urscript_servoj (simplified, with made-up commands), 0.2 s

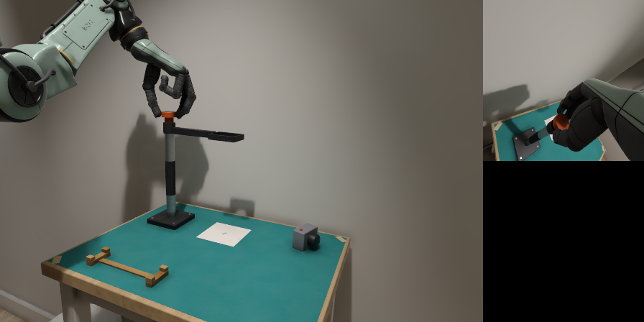R joints -15 29 99 -36 -109 51, 674 53 290, 0 0 -100, 59 -81 0, 32, tips 19 30 148, 32 81 150, 8 81 150, -13 51 67. Torso joints 743. Camera 36 -457 347, 88 42 -22, 44 -90 3
servoj([-0.2699, 0.5092, 1.7210, -0.6340, -1.8989, 0.8962])
rq_move(184)
set_thumb([0.019, 0.030, 0.148])
set_index([0.032, 0.081, 0.150])
set_middle([0.008, 0.081, 0.150])
set_ring([-0.013, 0.051, 0.067])
set_torso([0.743])

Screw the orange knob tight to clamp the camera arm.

servoj([-0.2135, 0.4418, 1.8391, -0.4617, -1.7808, 0.5960])
rq_move(183)
set_index([0.031, 0.081, 0.150])
set_middle([0.008, 0.082, 0.150])
